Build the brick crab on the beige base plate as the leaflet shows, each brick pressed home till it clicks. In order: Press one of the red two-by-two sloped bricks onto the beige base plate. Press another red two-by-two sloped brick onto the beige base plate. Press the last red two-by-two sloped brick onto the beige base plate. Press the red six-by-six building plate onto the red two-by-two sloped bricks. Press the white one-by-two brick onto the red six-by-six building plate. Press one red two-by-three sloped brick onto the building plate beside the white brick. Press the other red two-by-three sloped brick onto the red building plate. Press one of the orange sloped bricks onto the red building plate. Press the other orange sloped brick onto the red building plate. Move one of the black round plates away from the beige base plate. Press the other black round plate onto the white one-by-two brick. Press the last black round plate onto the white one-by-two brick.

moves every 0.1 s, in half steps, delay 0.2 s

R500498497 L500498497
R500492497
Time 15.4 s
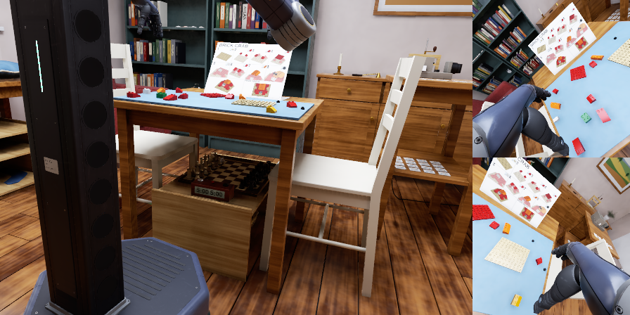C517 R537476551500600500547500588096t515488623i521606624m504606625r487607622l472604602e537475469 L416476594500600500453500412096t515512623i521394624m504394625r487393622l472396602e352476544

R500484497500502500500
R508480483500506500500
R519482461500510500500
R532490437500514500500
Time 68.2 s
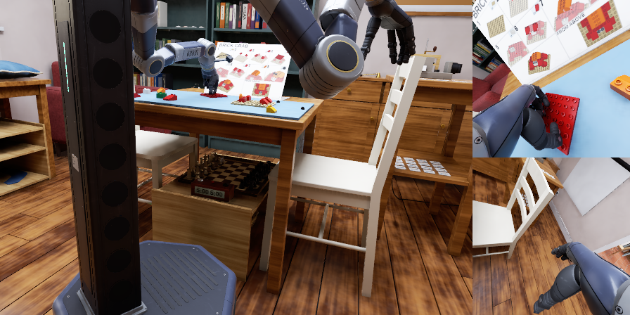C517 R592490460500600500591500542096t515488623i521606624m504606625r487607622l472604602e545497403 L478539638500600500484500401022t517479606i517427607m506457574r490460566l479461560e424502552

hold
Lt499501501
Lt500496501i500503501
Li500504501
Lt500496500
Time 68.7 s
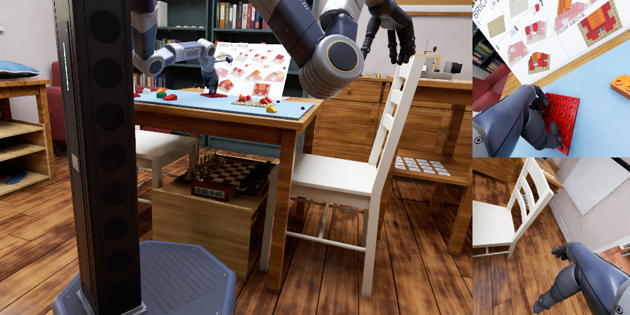C517 R592491460500600500591500542096t515488623i521606624m504606625r487607622l472604602e545497403 L478539638500600501484501401022t517479606i517428607m506457574r490460566l479461560e424502552

Lt501497500i501505500
Li501505500
Lt501501501i501505500
Lt500498499i500504498l500500499
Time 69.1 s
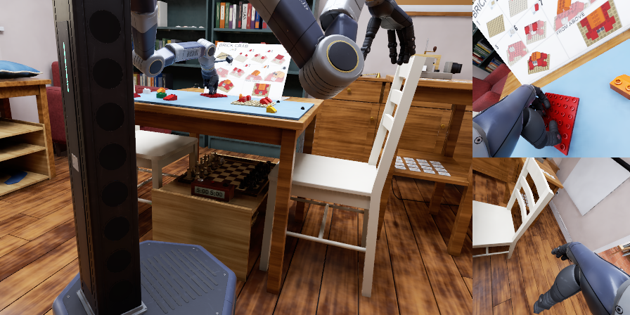C517 R592491460500600500591500542096t515488623i521606624m504606625r487607622l472604602e545497403 L478539638500600500484500401016t517475606i517433608m506457574r490460566l479461560e424502552

Lt501488496i502512494m500500497r500499498l500500498
Lt502478491i504519488r500500497l501500497
Lt503476489i505522486m500500497
Lt503475488i505524485m500500497r500500497l501499497
Lm500500497r500500497
Lm500500497l500500498
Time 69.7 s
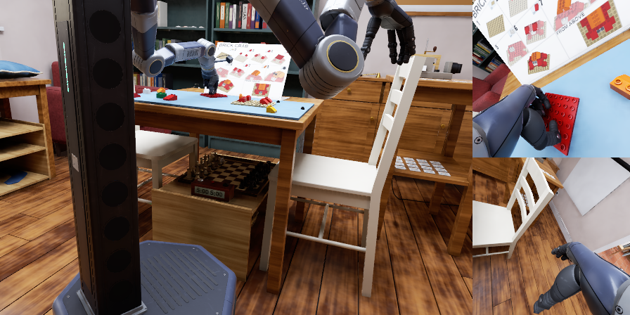C517 R592490460500600500591500542096t515488623i521606624m504606625r487607622l472604602e545497403 L479539638500600500484500401015t517475606i517433608m506457571r491460563l479461557e424502552

Lm500500497r499500497l500500498
hold
Lm500500497r500499497l500499498
L500494497500502500500
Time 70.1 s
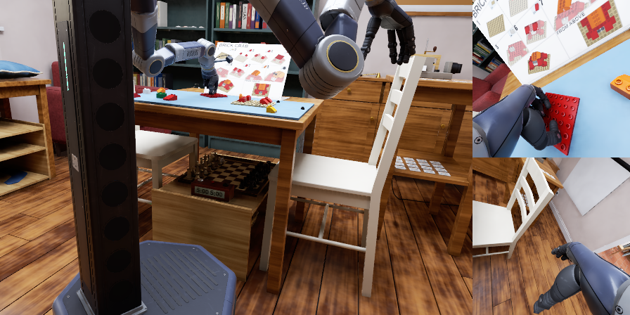C517 R592490460500600500591500542096t515488623i521606624m504606625r487607622l472604602e545497403 L478539638500600500484500401015t517475607i518433608m506456568r490460560l479460555e424502552

L501480496500506500500m500500497r500499498l500499498
L512460487500514500500
L528448469500524500500e492492509
L552458442500534500500m500499499r500498499l500499499e494500500
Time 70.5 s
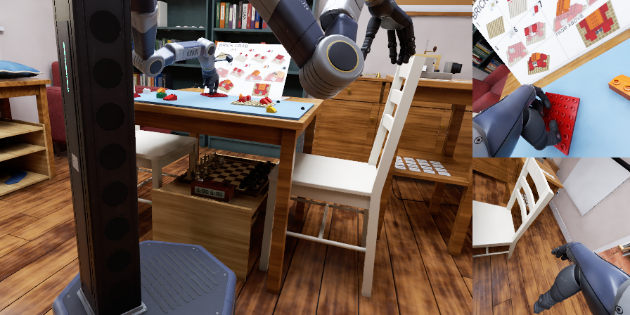C517 R592491460500600500591500542096t515488623i521606624m504606625r487607622l472604602e545497403 L479538637500600500482500402015t517475607i518433608m506456565r490459557l478459552e423502553

L574474421500544500500e502508491
L583484411500548500500e509508490
L586484408500550500500e512504495
L587486406500550500500e517500502
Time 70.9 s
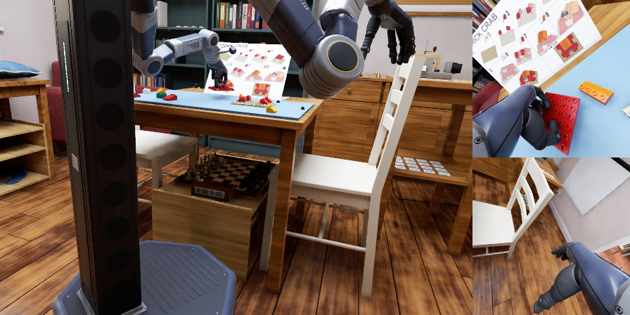C517 R592490460500600500591500542096t515488623i521606624m504606625r487607622l472604602e545497403 L490530626500600500459500409015t517475607i518433608m506456563r490457556l478458551e423502552

L586486408499550499500
L585484409499550499500
L581486414499546499500
L567502429500538500500
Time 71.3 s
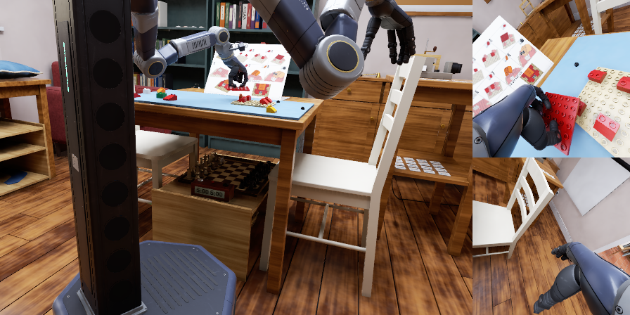C517 R592491460500600500591500542096t515488623i521606624m504606625r487607622l472604602e545497403 L509527606500600501428500430015t517475607i518433608m506455563r490457556l478458551e426503552

L548516447500528500500
L524522470499516499500
L508524488499506499500e499502499
hold
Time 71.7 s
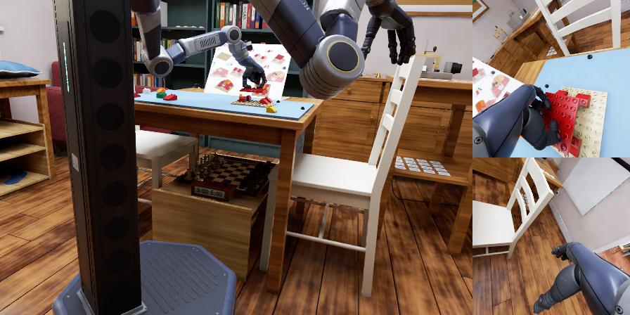C517 R592491460500600500591500542096t515488623i521606624m504606625r487607622l472604602e545497403 L524527591500600501411500454015t517475607i518433608m506455563r490457556l478458551e432502553

L496504502
hold
hold
L500500500
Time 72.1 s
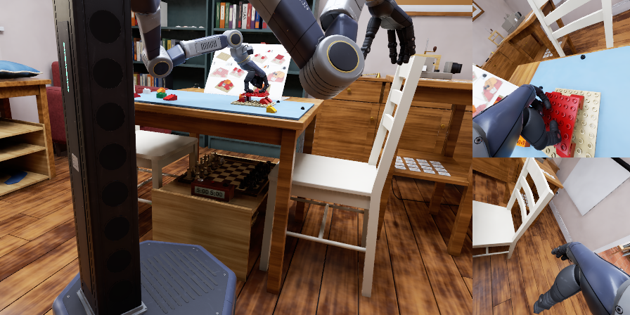C517 R592490460500600500591500542096t515488623i521606624m504606625r487607622l472604602e545497403 L525530589500600500410500457015t517475607i518433608m506455563r490457556l478458551e432502553

L500504503
L499506501
L497506500
L499504499
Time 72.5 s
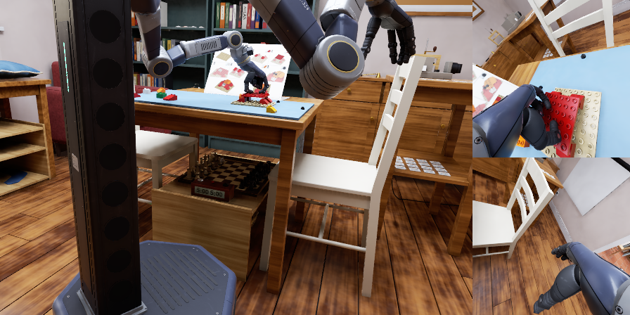C517 R592490460500600500591500542096t515488623i521606624m504606625r487607622l472604602e545497403 L525531590500600500410500456015t517475607i518433608m506455563r490457556l478458551e432502553

hold
hold
L497500500
L497502500
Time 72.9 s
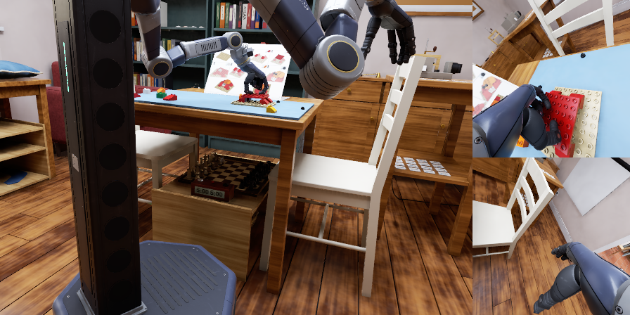C517 R592490460500600500591500542096t515488623i521606624m504606625r487607622l472604602e545497403 L525532590500600500410500456015t517475607i518433608m506455563r490457556l478458551e432502552

L497508500
L499514499
L499522499
L499528499
L499532499
